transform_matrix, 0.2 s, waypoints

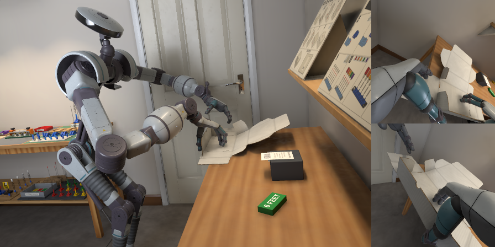R 616 -39 22, -2 4 -100, 85 53 0, 99, tips 21 -2 153, 30 118 155, 6 117 153. L 626 276 101, 0 -91 -41, -88 -19 44, 119, tips 21 14 152, 30 -130 153, 6 -131 155. Base. Camera 872 -1488 495, -24 94 -23, 97 22 -13
right matrix: -0.526 0.850 -0.019 0.616 0.849 0.527 0.036 -0.039 0.041 0.003 -0.999 0.022; gripper: 0.099; thumb: 0.021 -0.002 0.153; index: 0.030 0.118 0.155; middle: 0.006 0.117 0.153
left matrix: 0.476 -0.879 -0.001 0.626 -0.358 -0.193 -0.914 0.276 0.803 0.435 -0.407 0.101; gripper: 0.119; thumb: 0.021 0.014 0.152; index: 0.030 -0.130 0.153; middle: 0.006 -0.131 0.155
base: 0.000 0.000 0.000

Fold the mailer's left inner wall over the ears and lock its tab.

right matrix: -0.522 0.850 -0.072 0.614 0.851 0.525 0.023 -0.040 0.057 -0.050 -0.997 0.008; gripper: 0.098; thumb: 0.022 -0.001 0.153; index: 0.030 0.117 0.155; middle: 0.006 0.117 0.154
left matrix: 0.327 -0.944 0.044 0.635 -0.379 -0.174 -0.909 0.294 0.866 0.280 -0.415 0.096; index: 0.030 -0.130 0.154
